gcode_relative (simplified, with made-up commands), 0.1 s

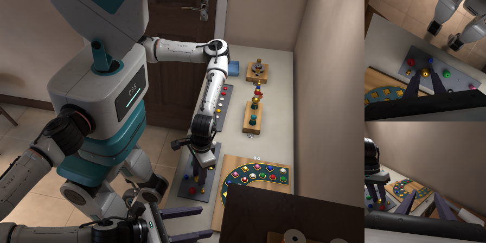R 484 -289 180, 73 61 -31, 64 -76 0, 60. L 399 -44 24, 0 0 -100, -68 73 0, 33. Base. Camera 590 -728 990, -25 67 -70, 94 35 0

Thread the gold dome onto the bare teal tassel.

T2 G91 G1 X1.9 Y5.5 Z15.5 A0.1 B0.0 C0.2 S30.0
